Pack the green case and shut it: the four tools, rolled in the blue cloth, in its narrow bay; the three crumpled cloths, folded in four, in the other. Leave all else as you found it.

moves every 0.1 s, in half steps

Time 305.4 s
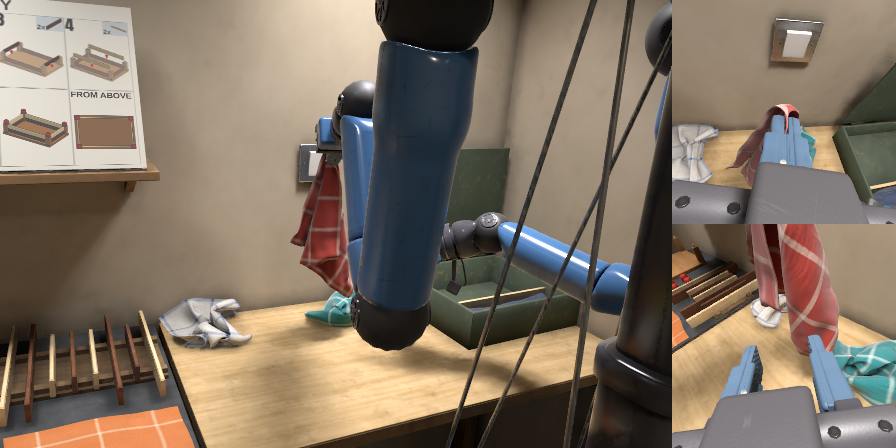C516 R524593510408534521522500598045e630577438 L502544514482547586598500521002e523577412

hold
hold
hold
hold
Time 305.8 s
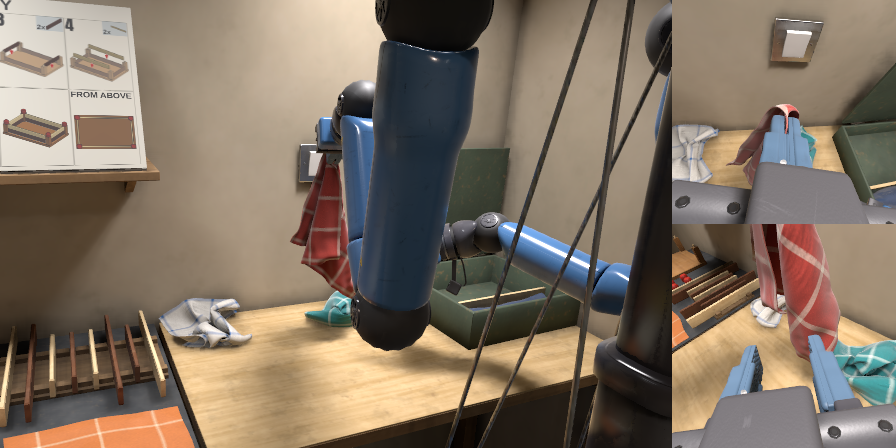C516 R524593510408534521522500598045e630577438 L502544514482547586598500520002e523577412

hold
hold
hold
hold
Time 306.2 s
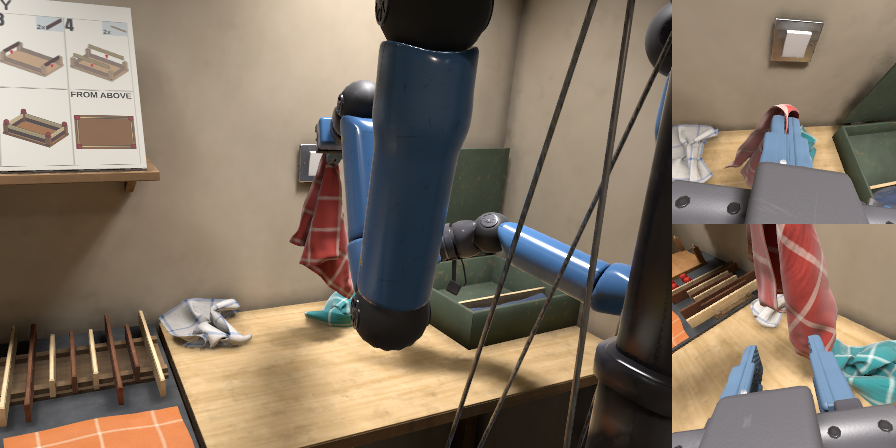C516 R524593510408534521522500598045e630577438 L502544514482547586598500520002e523577412

hold
hold
hold
hold
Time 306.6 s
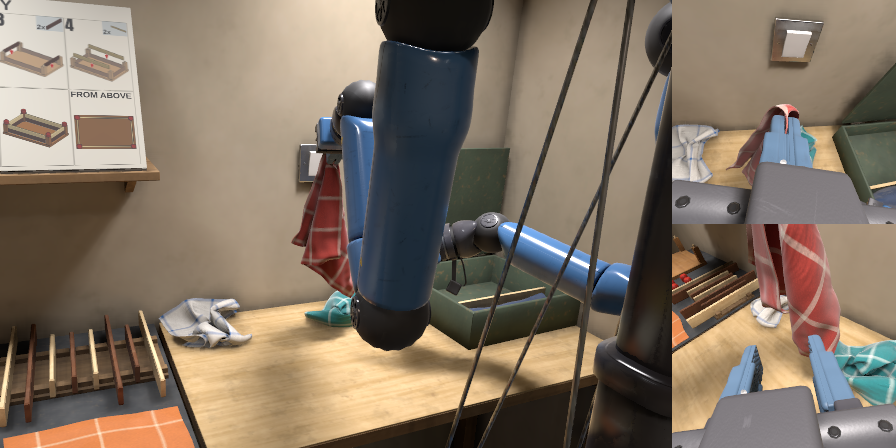C516 R524593510408534521522500598045e630577438 L502544514482547586598500520002e523577412

hold
hold
hold
hold
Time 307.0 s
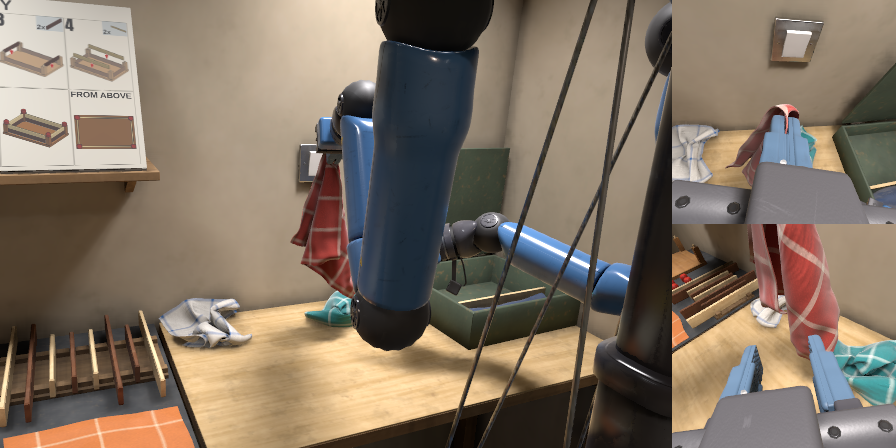C516 R524593510408534521522500598045e630577438 L502544514482547586598500520002e523577412

hold
hold
hold
hold
R494494500500496504496
